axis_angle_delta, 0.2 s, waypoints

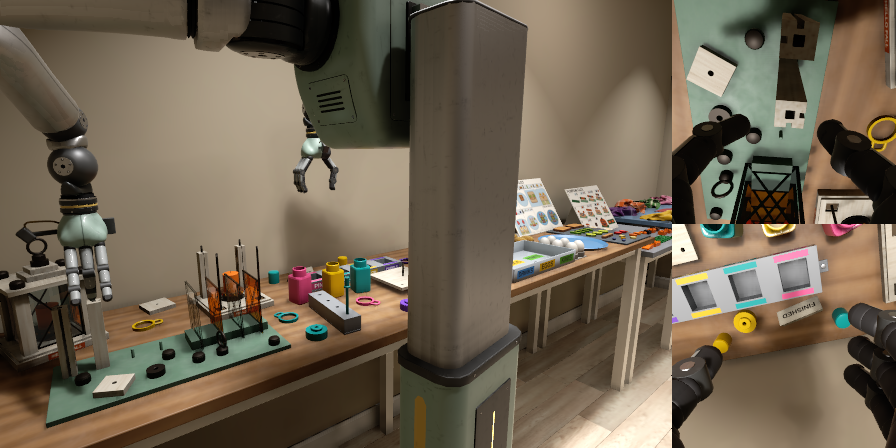R 505 -195 328, 0 0 -100, 27 96 0, 84, tips 0 -51 145, 23 49 147, 0 51 147, -23 49 147. L 429 437 181, 0 0 -100, 99 -13 0, 45, tips 0 32 145, 23 -102 130, 0 -30 147, -23 -96 135. Base. Camera -416 543 426, 74 -65 -18, -66 -75 -2

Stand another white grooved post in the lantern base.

right position: 0.0 0.0 0.0; gripper: 8.4; thumb: 0.0 0.0 0.0; index: 0.0 0.0 0.0; ring: 0.0 0.0 0.0
left position: 0.0 -0.1 -1.3; thumb: 0.0 0.1 0.0; index: 0.0 0.0 0.0; middle: 0.0 0.0 0.0; ring: 0.0 -0.4 -0.4
base: 0.0 0.0 0.0
